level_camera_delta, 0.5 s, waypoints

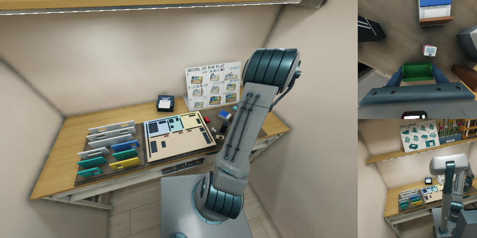R 408 615 441, 0 100 1, 64 0 77, 72. Base. Camera 645, 0 76 65, 100 0 0

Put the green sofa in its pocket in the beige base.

R494437499500501500491 B500500500
